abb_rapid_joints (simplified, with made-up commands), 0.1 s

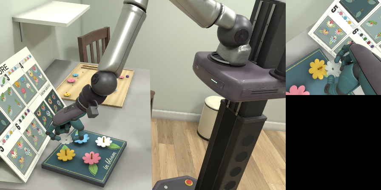R joints 10 65 25 91 63 -29 -64, 639 60 891, -1 0 -100, 98 -20 -1, 20, tips 17 22 106, 17 71 108, 6 44 66, -10 42 58, -22 41 53. Torso joints 829. Base. Camera 660 720 1429, -33 -82 -48, -94 31 11
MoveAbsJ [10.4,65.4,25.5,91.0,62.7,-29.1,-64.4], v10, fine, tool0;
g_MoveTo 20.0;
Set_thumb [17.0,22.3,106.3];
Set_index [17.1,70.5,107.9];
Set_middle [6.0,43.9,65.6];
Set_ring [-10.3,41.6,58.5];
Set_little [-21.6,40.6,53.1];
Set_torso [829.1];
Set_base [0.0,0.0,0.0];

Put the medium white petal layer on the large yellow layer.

MoveAbsJ [8.2,67.3,25.7,88.9,63.5,-30.4,-64.2], v150, fine, tool0;
g_MoveTo 5.5;
Set_thumb [16.4,25.0,105.4];
Set_index [17.0,66.3,107.0];
Set_middle [6.0,43.9,66.0];
Set_ring [-10.4,41.7,58.6];
Set_little [-21.3,40.7,53.2];
Set_base [-0.1,-0.1,0.0];
